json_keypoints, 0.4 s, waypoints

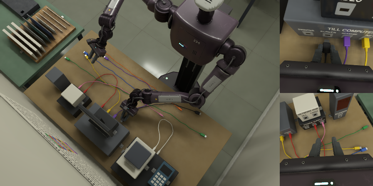R 471 -473 222, 63 -17 -75, -26 -96 -1, 29. L 602 -103 36, 64 0 -77, 0 -100 0, 20. Base. Camera 807 233 1475, -27 -24 -93, -64 77 -1
{"right": {"points": [394.7, -453.2, 312.7, 477.3, -449.7, 222.3, 464.4, -496.9, 222.0]}, "left": {"points": [525.2, -103.1, 127.6, 602.3, -123.0, 35.7, 602.5, -83.1, 35.8]}, "base": [0.0, 0.0, 0.000]}

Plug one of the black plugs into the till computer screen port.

{"right": {"points": [395.2, -453.4, 312.4, 477.7, -449.8, 222.0, 464.8, -497.1, 221.6]}, "left": {"points": [529.7, -104.0, 128.2, 606.7, -113.9, 36.2, 606.8, -93.9, 36.2]}, "base": [0.2, 0.0, 0.000]}
